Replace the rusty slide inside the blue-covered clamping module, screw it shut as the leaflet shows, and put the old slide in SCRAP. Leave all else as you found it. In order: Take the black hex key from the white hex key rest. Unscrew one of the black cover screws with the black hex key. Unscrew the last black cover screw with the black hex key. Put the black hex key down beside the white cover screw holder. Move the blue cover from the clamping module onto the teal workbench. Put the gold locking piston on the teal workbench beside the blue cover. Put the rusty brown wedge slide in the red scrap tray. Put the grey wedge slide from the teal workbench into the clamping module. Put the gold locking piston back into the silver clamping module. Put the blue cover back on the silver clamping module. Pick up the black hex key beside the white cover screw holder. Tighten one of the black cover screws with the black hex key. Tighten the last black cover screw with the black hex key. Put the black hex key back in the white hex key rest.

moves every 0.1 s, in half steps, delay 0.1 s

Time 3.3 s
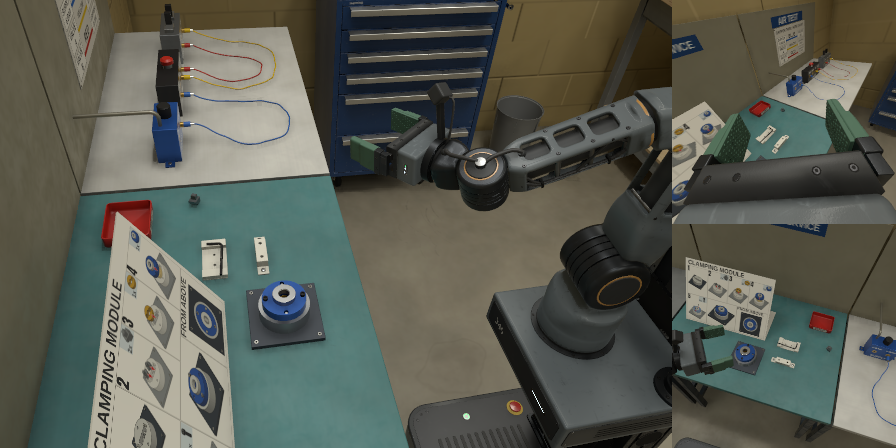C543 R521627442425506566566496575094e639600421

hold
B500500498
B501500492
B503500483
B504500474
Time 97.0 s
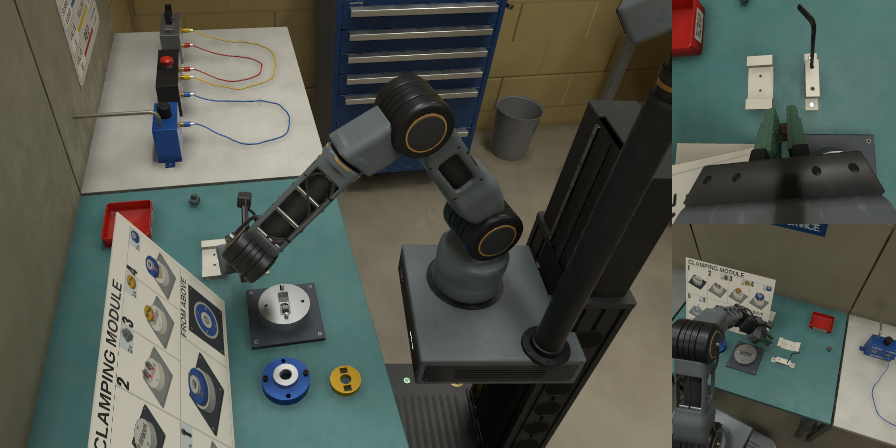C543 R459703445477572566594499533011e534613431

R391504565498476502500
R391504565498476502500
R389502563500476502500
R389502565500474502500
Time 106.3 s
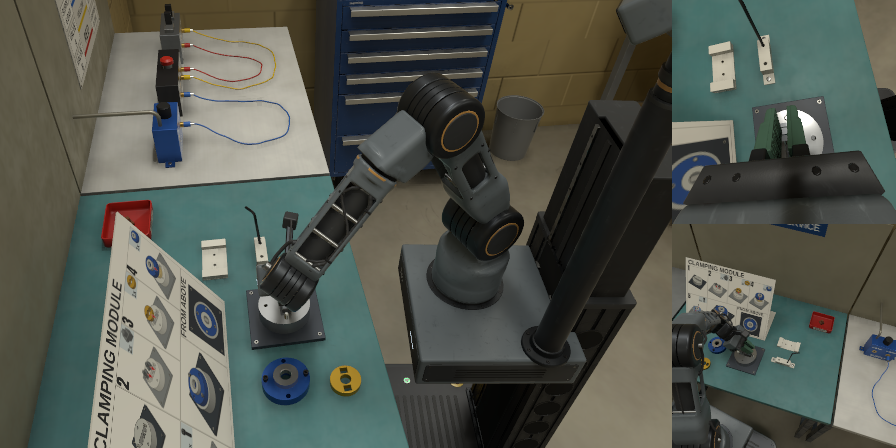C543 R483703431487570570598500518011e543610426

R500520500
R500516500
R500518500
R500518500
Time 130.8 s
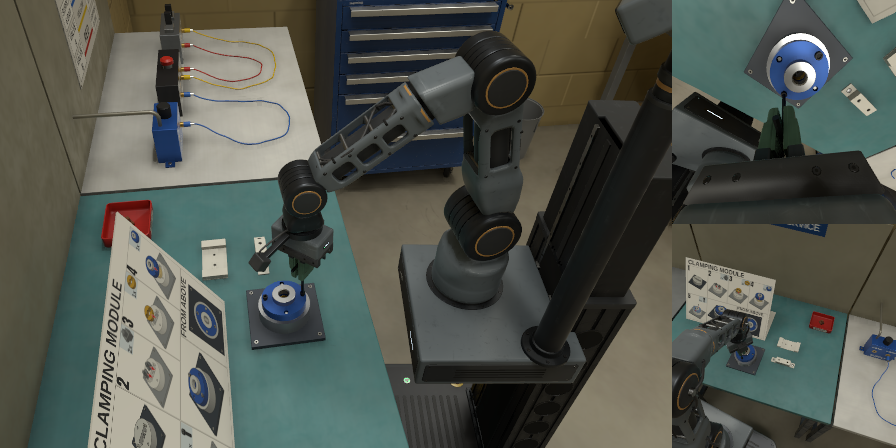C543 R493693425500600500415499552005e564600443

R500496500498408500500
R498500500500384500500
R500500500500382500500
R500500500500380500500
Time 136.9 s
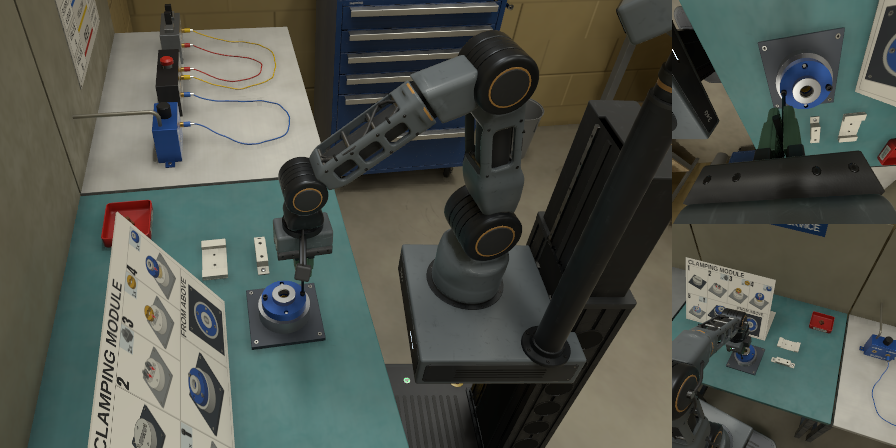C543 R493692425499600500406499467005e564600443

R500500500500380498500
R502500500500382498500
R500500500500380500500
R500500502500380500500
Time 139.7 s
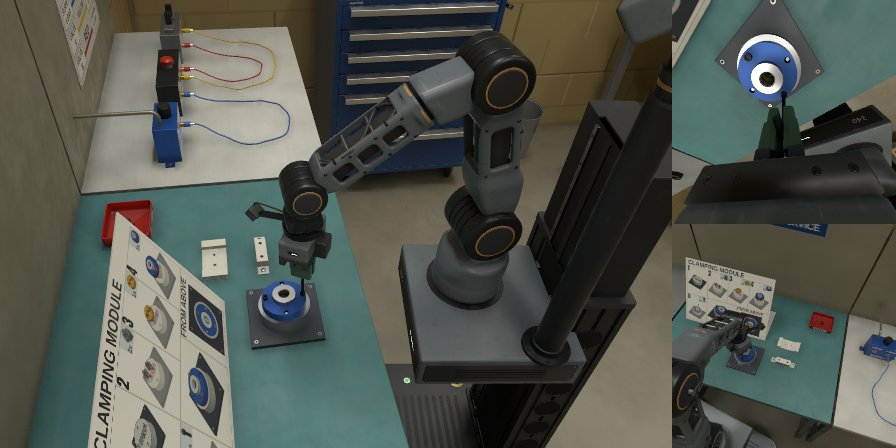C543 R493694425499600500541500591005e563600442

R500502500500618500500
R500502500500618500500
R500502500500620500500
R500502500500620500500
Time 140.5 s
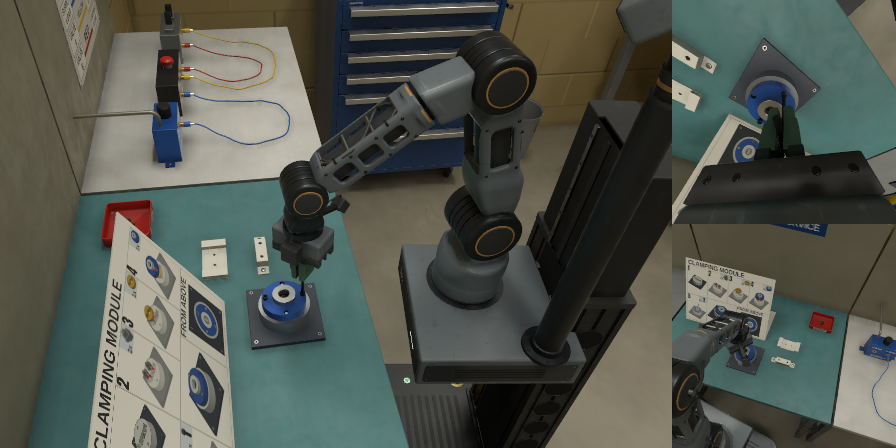C543 R493694425499600500581501441005e564600443

R500502500500618500500
R500502500500620500500
R500502498500620500500
R500502498500618500500
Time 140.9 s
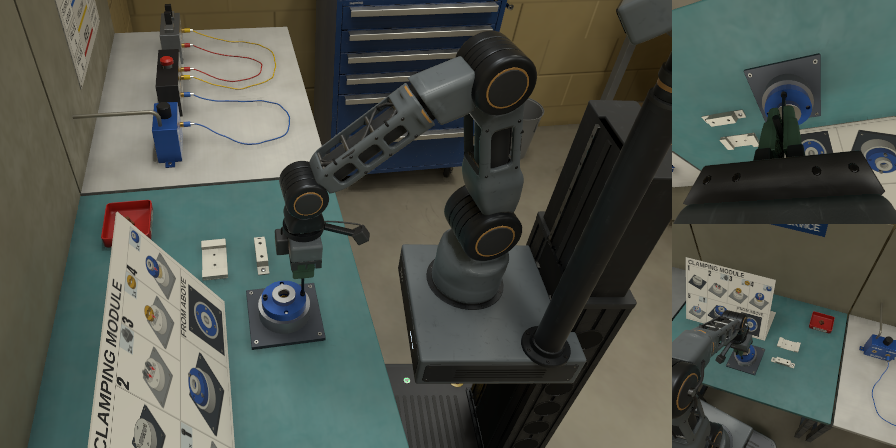C543 R493694425499600500506500400005e564600443

R500502500498620500500
R500502500498618500500
R500502500500618500500
R500502498500618500500
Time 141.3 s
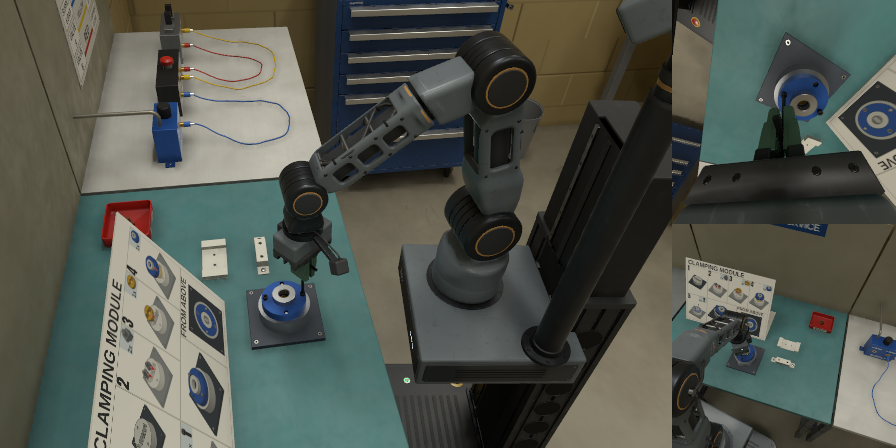C543 R493694425499600500427499432005e563600442

R500502500500620500500
R500502500498620500500
R500502500500620500500
R500500500500610500500
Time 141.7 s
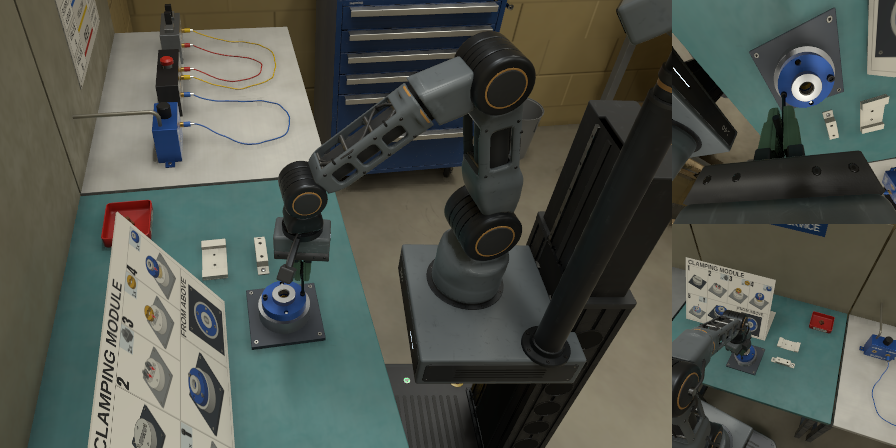C543 R493694425499600500401499514005e563600442

R500494500500568500500
R500488500500518500500
R500488498500456500500
R500494498500406500500
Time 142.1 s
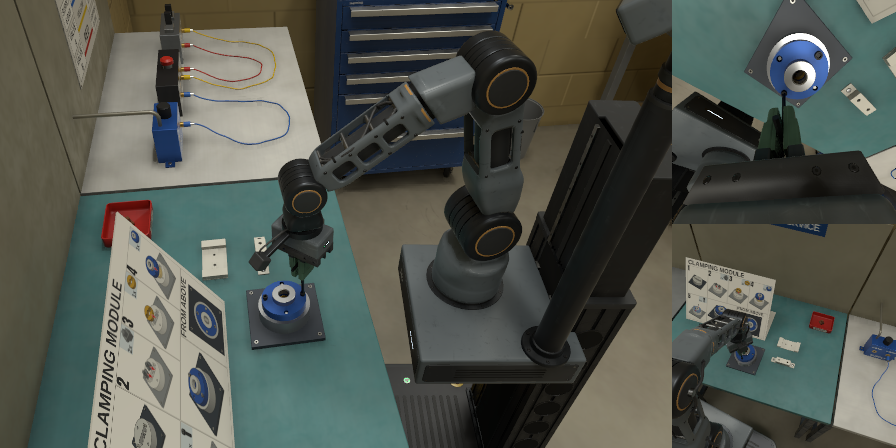C543 R493693425500600500412500548005e564600443

R500498500500384500500
R500500500500382500500
R500500500498382500500
R500500500500382498500
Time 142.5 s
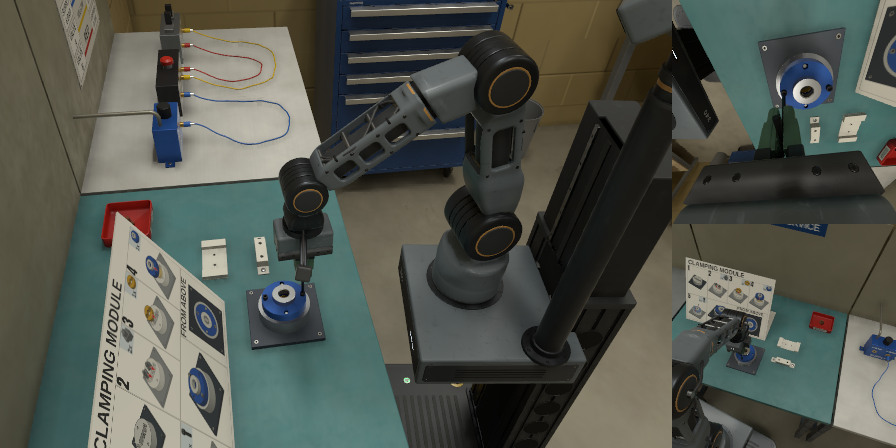C543 R493693425499600500406499466005e564600443

R500500500500380500500
R500500500500382500500
R500500502500382500500
R500500502500380498500
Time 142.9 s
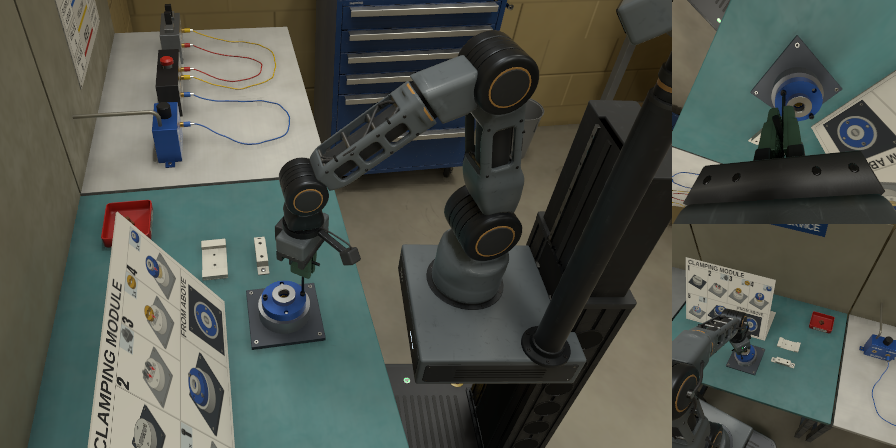C543 R493693425499600500466500406005e564600443

R500500500500382498500
R500500500500380500500
R500500500500380500500
R500500500500380500500
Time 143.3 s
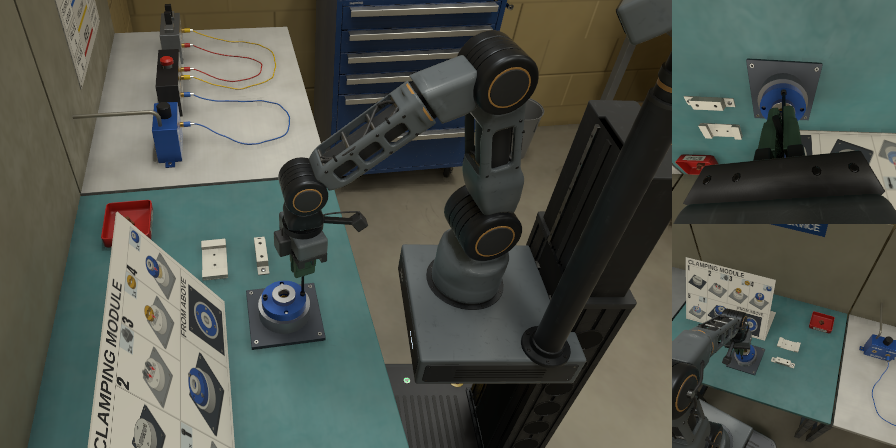C543 R493693425499600500551501414005e564600443

R500500500500380500500
R500500500500380500500
R500500502500382500500
R500500502500382498500
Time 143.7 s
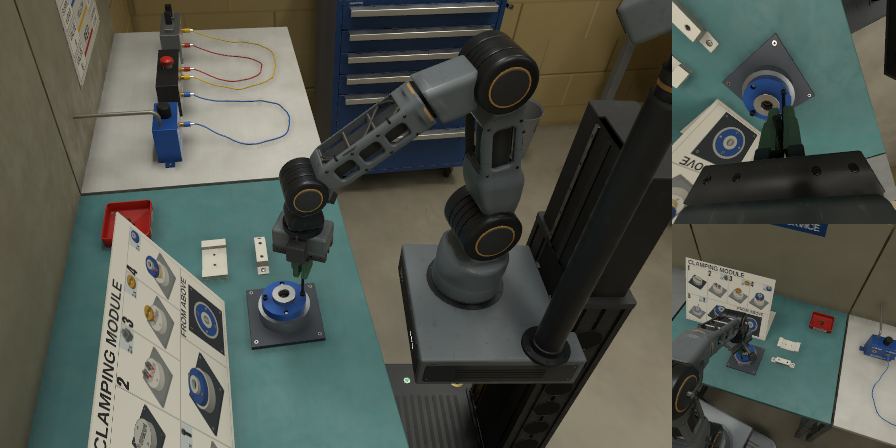C543 R493693425499600500599501485005e564600443

R500500500500380498500
R500500500500380500500
R500500500500380500500
R500498500500382500500
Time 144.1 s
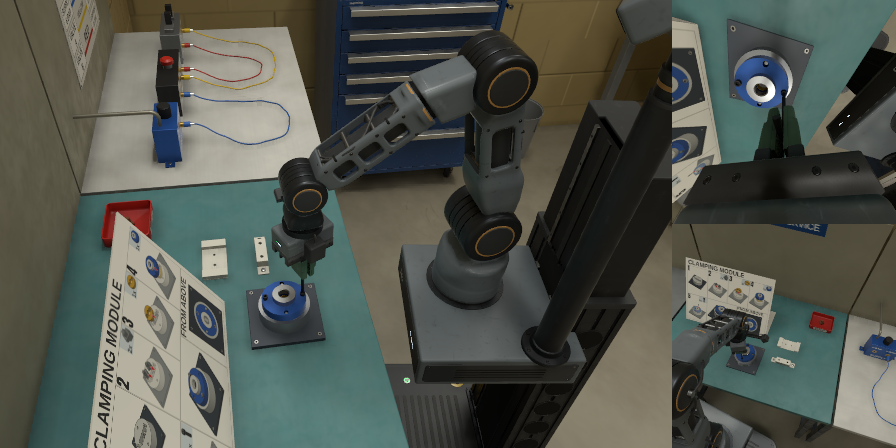C543 R493693425499600500574500567005e564600443

R498500500498380500500
R500502500498388500500
R500508500500430500500
R500512500500476500500
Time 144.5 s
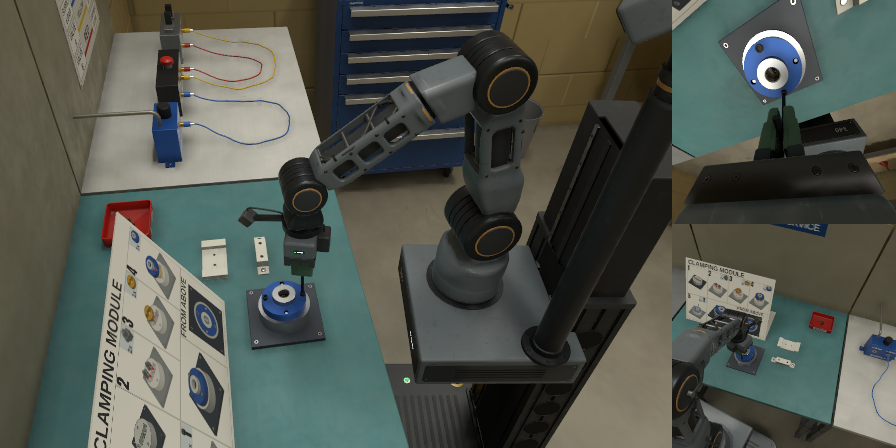C543 R493693425499600500501500600005e564600443

R500510500500496500500
hold
R500502500
hold
R500502500500508500500
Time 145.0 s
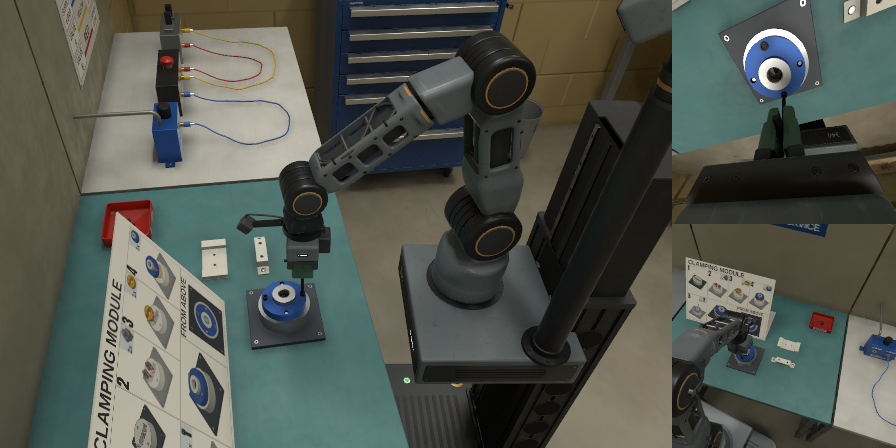C543 R493694425499600500497500600005e563600442

R500502500500550500500
R500502500500594500500
R500502500500616500500
R500502500500620500500
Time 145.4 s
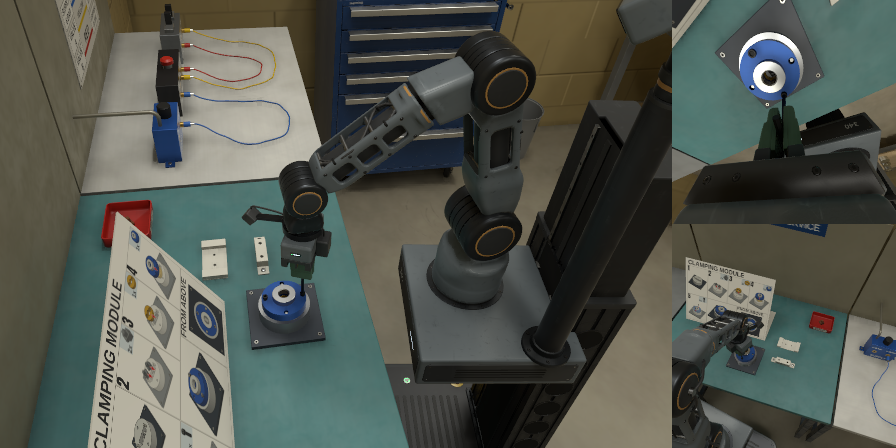C543 R493694425499600500531500595005e563600442

R500502500500622500500
R500502500500622500500
R500502500500620500500
R502502500500620500500
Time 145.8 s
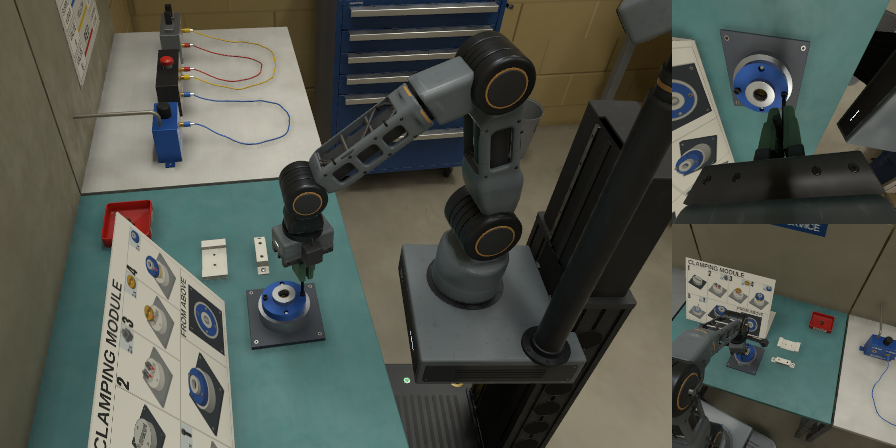C543 R493695425499600500593501537005e563600443

R502502500500620500500
R500502500500622500500
R500502500500622500500
R500502500500620500500
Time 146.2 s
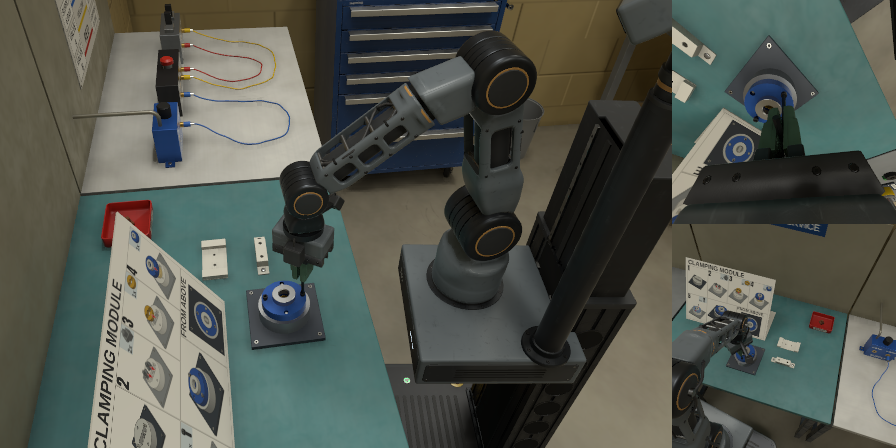C543 R493695425499600500587501451005e563600443

R500502500500620500500
R500502498500620500500
R500502498500620500500
R500502500498620500500
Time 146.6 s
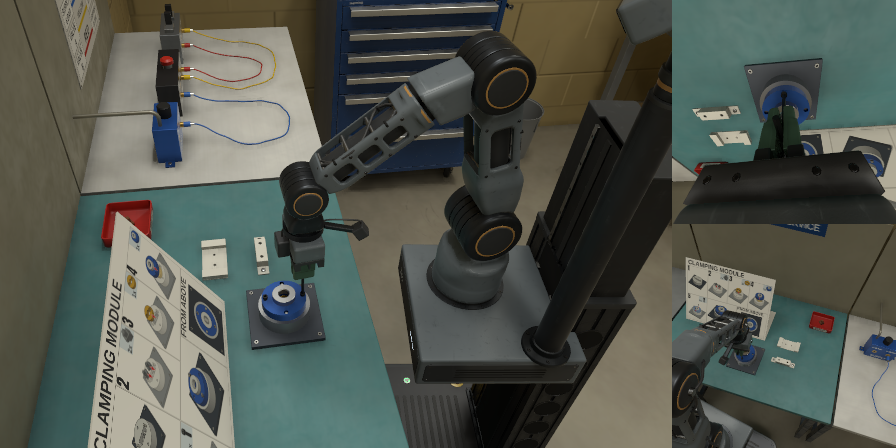C543 R493695425499600500518501402005e563600442

R500502500498620500500
R500502498500620500500
R500502498500620500500
R500502500500620500500
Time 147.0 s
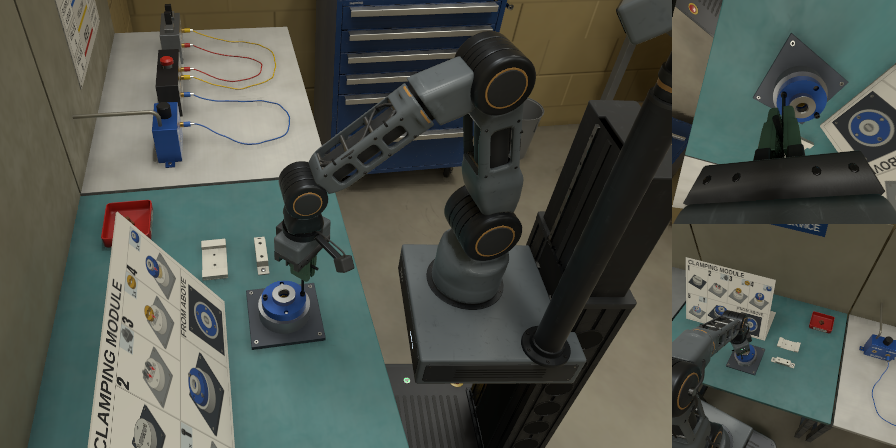C543 R493695425499600500435500424005e563600442

R500502500498620500500
R500502500500620500500
R500502500500620500500
R500500500500612500500
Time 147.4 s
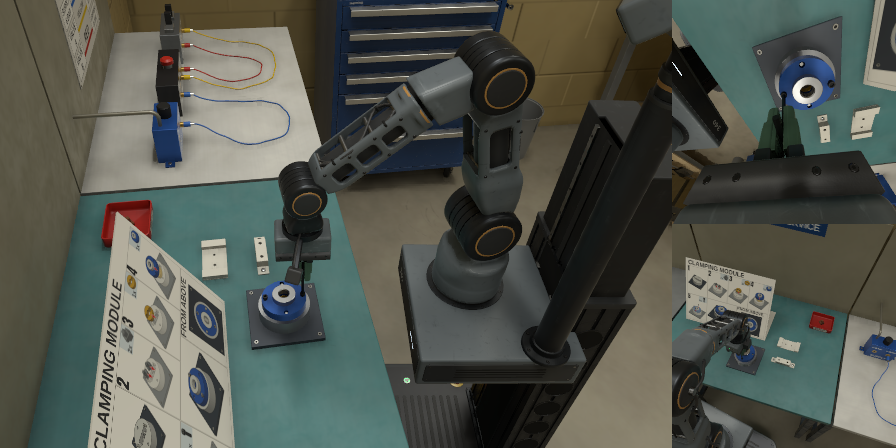C543 R493695425499600500400499502005e563600442

R500494500500570500500
R500488498500518500500
R500488498500454502500
R500494500500406500500
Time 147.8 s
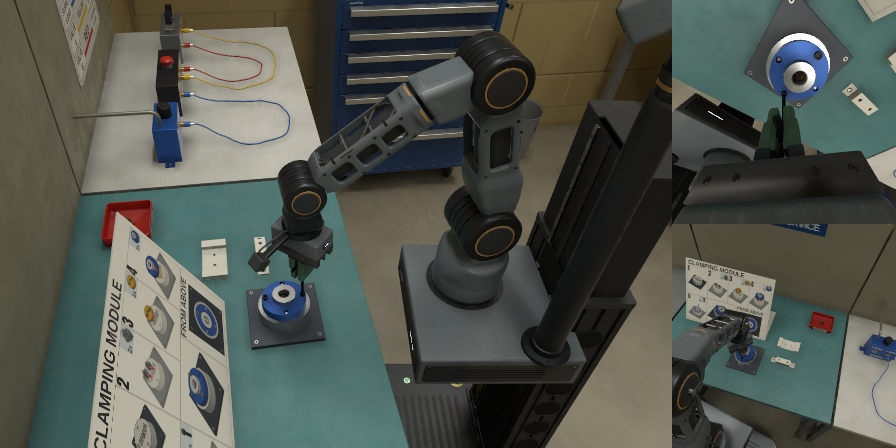C543 R493694425500600500414500551005e563600443

R500500500500384500500
R500500500498382500500
R500500500500382500500
R500500500500382498500
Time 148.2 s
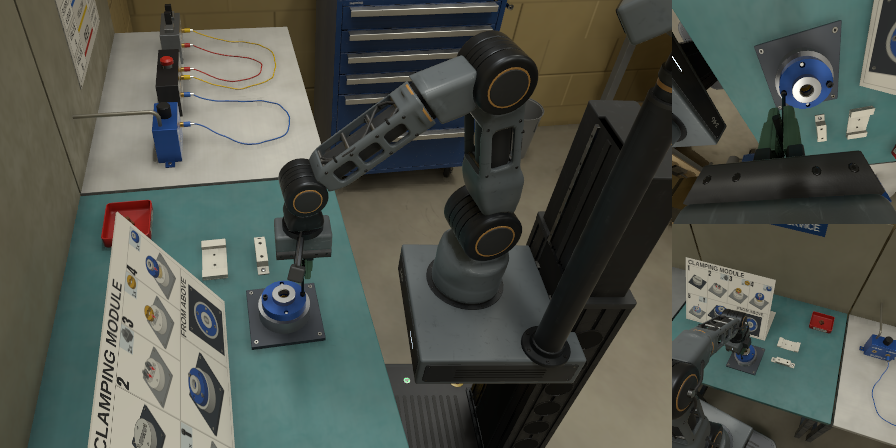C543 R493693425499600500403499476005e564600443

R500500500500382498500
R500500500500380500500
R502500502500380500500
R500500500500380500500
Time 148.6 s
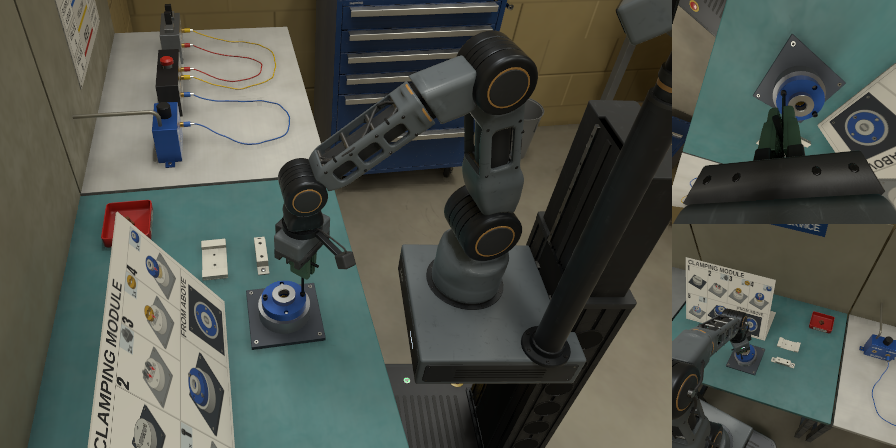C543 R493693425499600500456500410005e564600443

R500500500500380500500
R500500500500382500500
R500500502500380498500
R500500502500380498500
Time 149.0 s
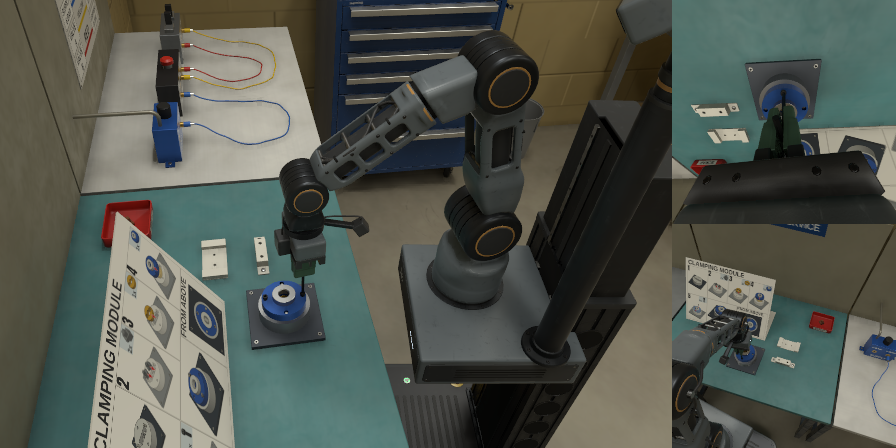C543 R493693425499600500542501409005e564600443

R500500500500380500500
R500498500500382500500
R500498500500382500500
R500500500500380500500
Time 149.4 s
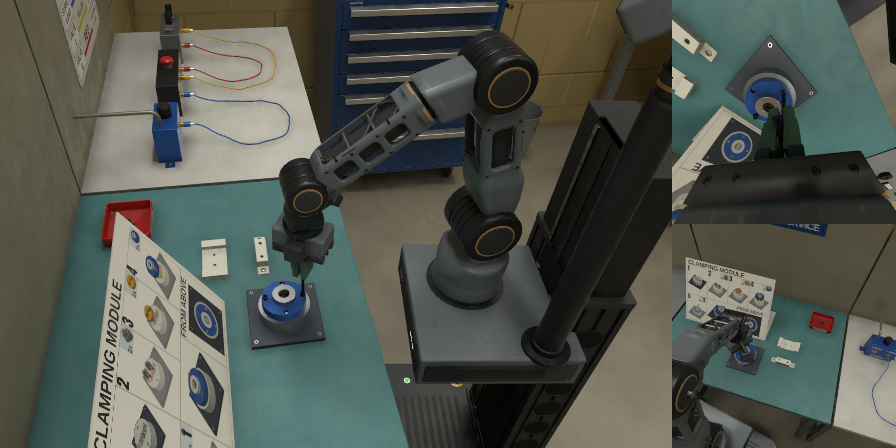C543 R493693425499600500597501475005e564600443

R500500500500380500500
R500500500500380500500
R498500500500380498500
R500500500500382498500
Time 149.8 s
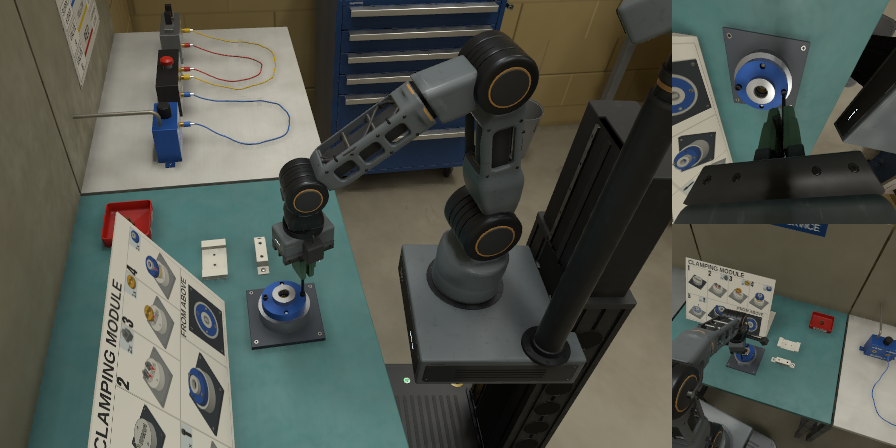C543 R493693425499600500581501559005e564600443

R500500500498382500500
R500500500498388500500
R500508502500430500500
R500514500500474500500
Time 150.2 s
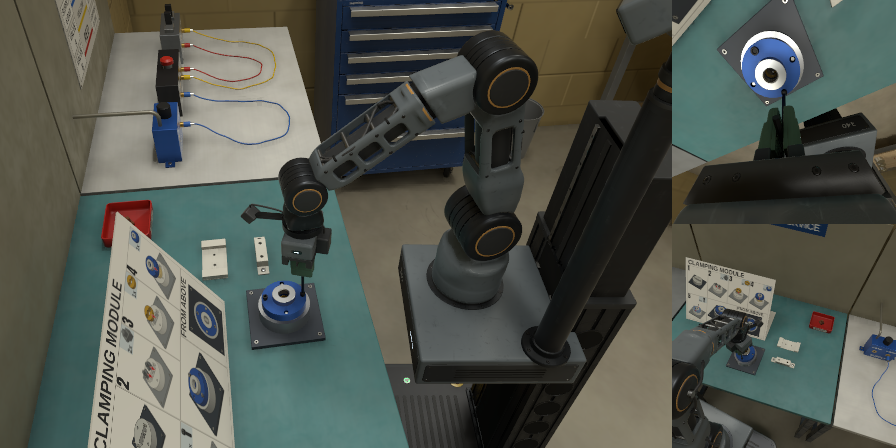C543 R493693425499600500508500600005e564600443

R500512500
R500504500500500500500
hold
hold
R500502500500546500500
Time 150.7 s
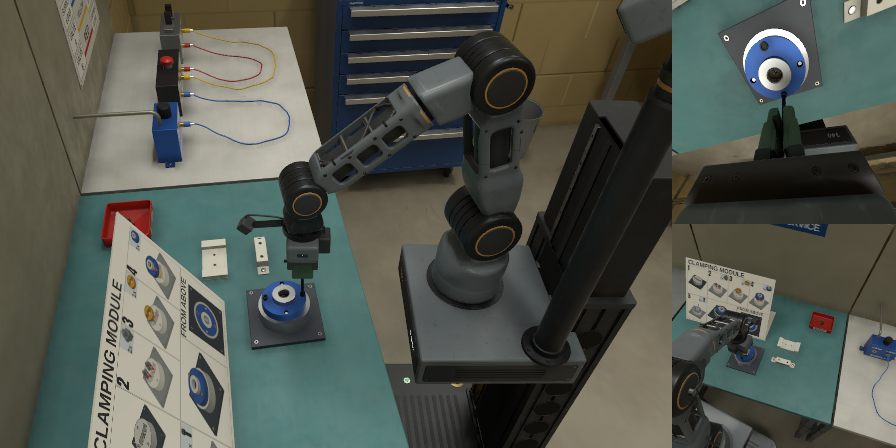C543 R493695425499600500496500600005e563600442

R500502500500592500500
R500502500500612500500
R500502500500612500500
R500502500500612500500
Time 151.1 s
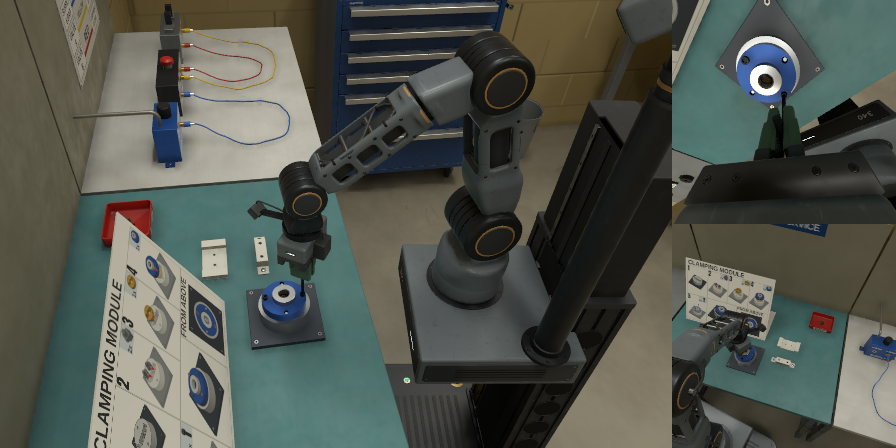C543 R493695425499600500547500588005e563600442

R500502500500614500500
R500502500500614500500
R502502500500612500500
R502502500500612500500
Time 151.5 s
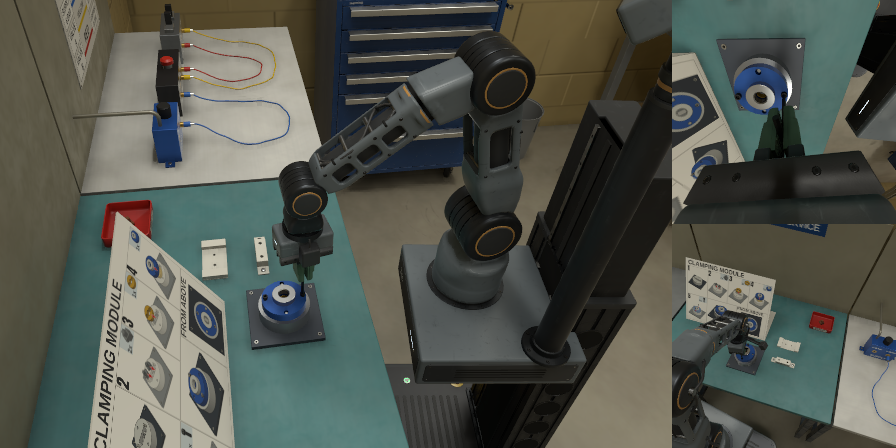C543 R493695425499600500597501526005e563600442

R502502500500612500500
R500502500500612500500
R500502500500614498500
R500502500500612498500
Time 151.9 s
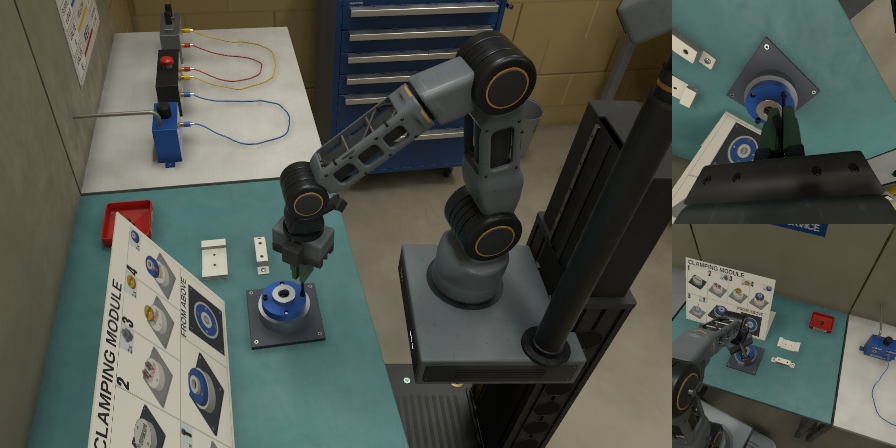C543 R493695425499600500585501447005e563600443

R500502498500614500500
R502502498500614500500
R500502500500612500500
R500502500500612500500
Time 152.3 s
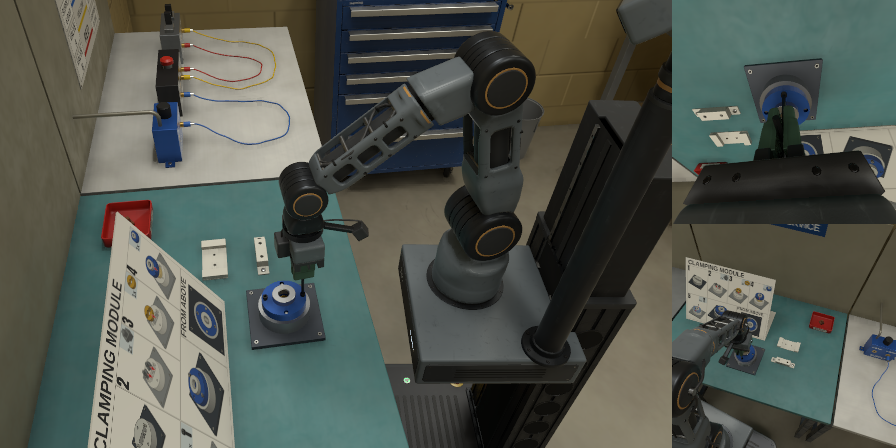C543 R493695425499600500518501402005e563600442

R500502500500612500500
R500502500500612500500
R500502500500612500500
R500502500500612500500
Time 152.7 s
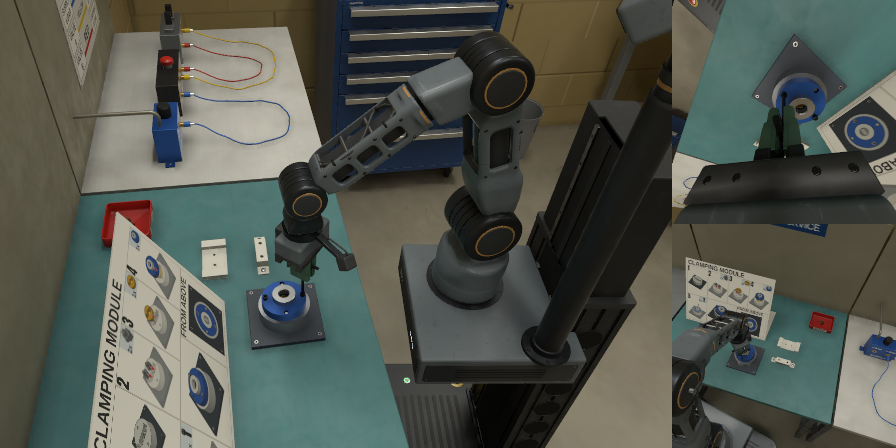C543 R493695425499600500441500420005e563601442

R500502500500608502500
R500502498500594502500
R500502498500580500500
R500502500500574500500
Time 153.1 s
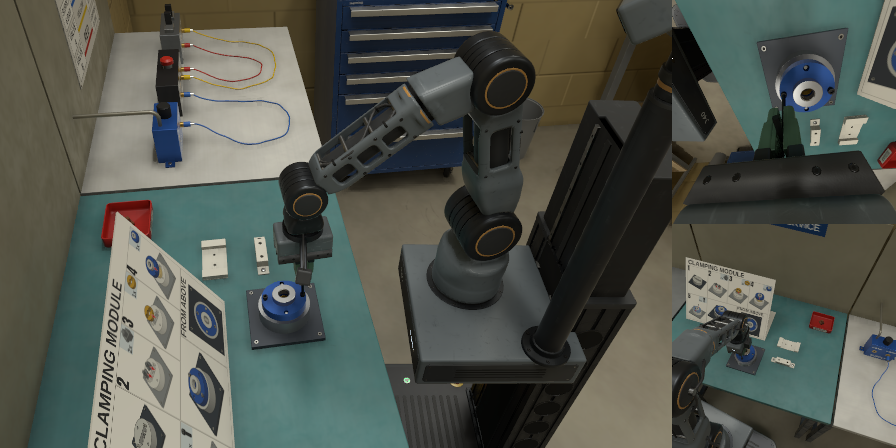C543 R493695425499600500401499483005e563600442

R500502500500574500500
R500502500500574500500
R500502500500568500500
R500502500500544500500
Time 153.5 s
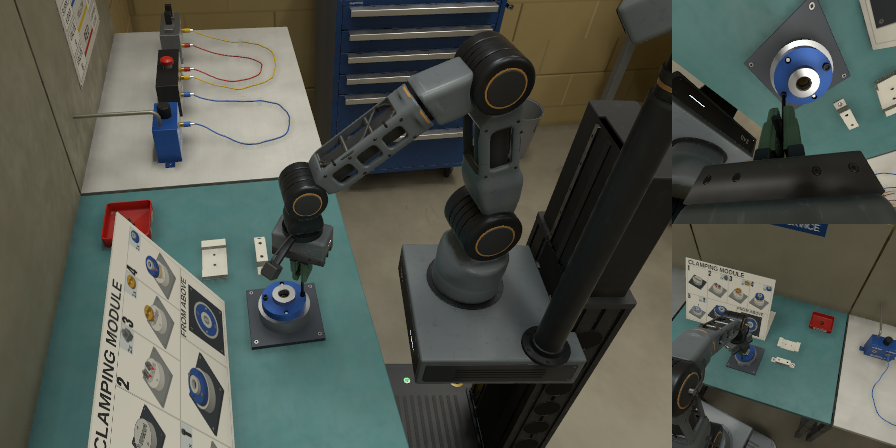C543 R493695425499600500407499535005e563600442

hold
hold
R500502498500504498500
hold
R500502498500502498500
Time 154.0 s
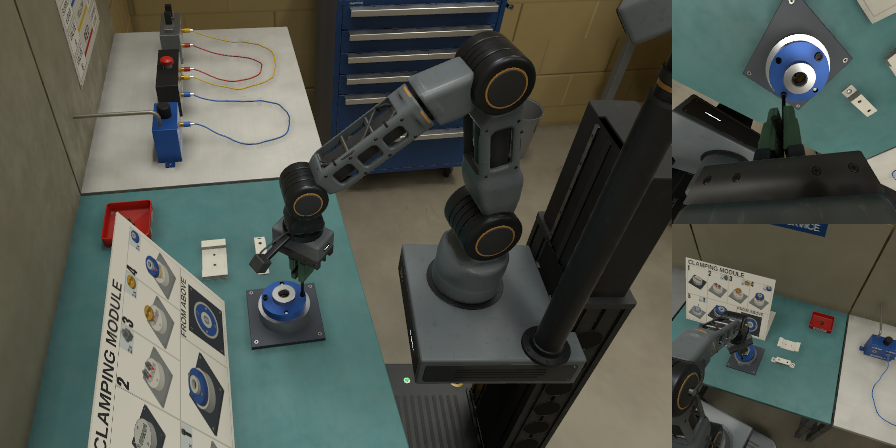C543 R493695425499600500414499552005e563600442

R500502500500490498500
R500500500500478498500
R500490500500480500500
R500480500500482500500
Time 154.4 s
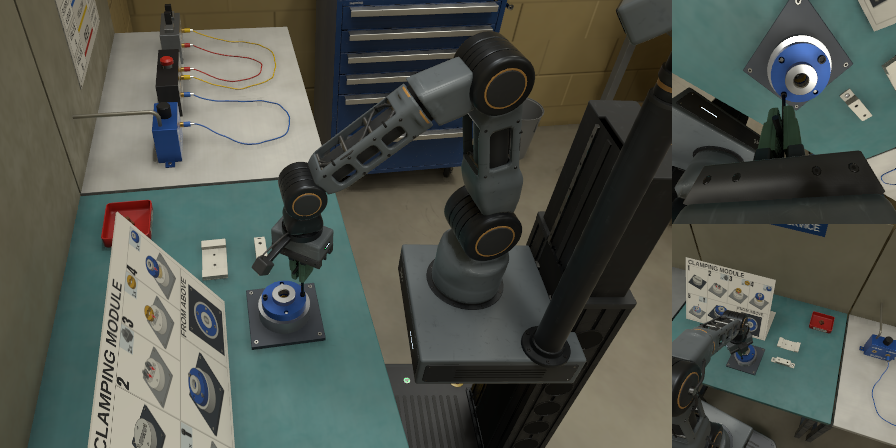C543 R493695425499600500410499543005e563601442

R494480498500452500500
R488486497500414500500
R486492497500394500500
R486496499498388500500
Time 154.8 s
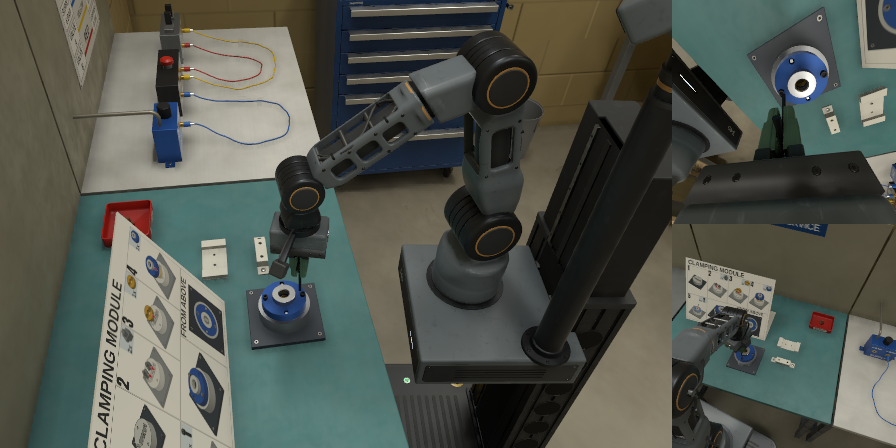C543 R492691425499600500400499500005e564600443

R486498499498388498500
R486498497500388498500
R488496497500388500500
R488496497500388500500
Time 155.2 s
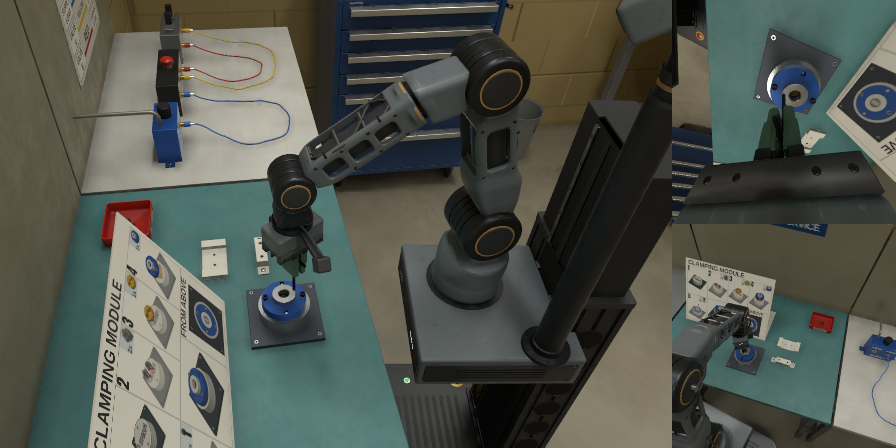C543 R489691424500600500433500426005e561601442

R486498499500390500500
R486500499500388500500
R486498497500388500500
R488498497500388500500
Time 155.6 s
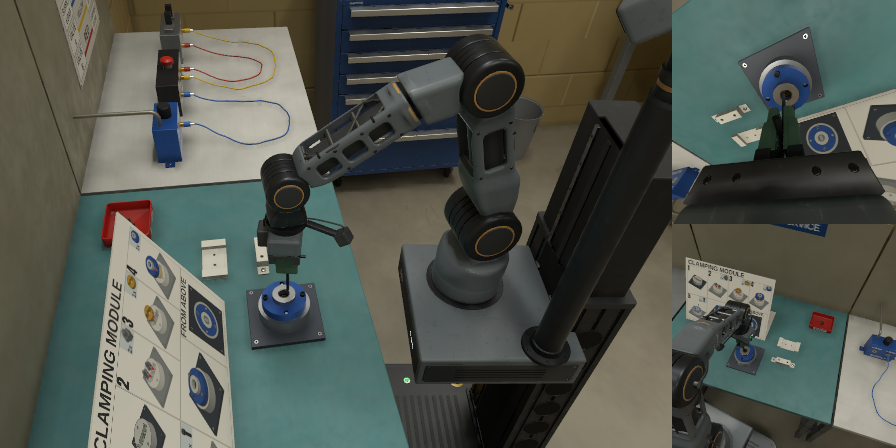C543 R486690424499600500508500400005e559601442

R486498497500388500500
R486498499500388500500
R488500499500388500500
R488500497500390500500
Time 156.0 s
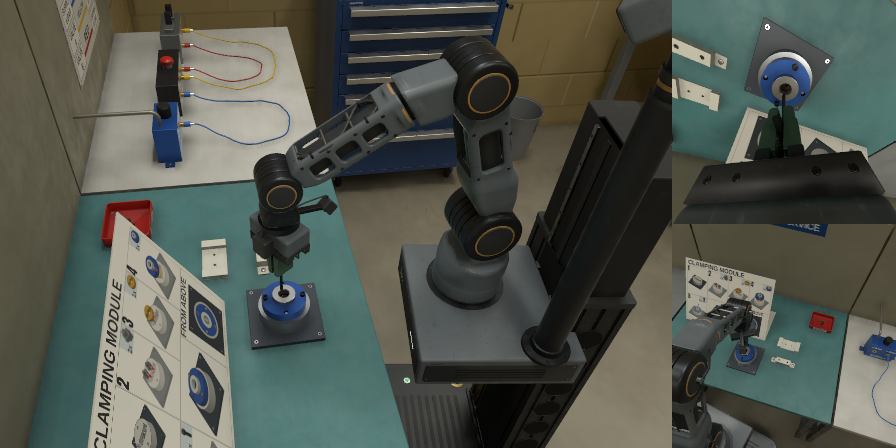C543 R483690423499600500579501439005e557602441

R486498497500388500500
R486498497500388500500
R488500499500388500500
R488500499500388500500
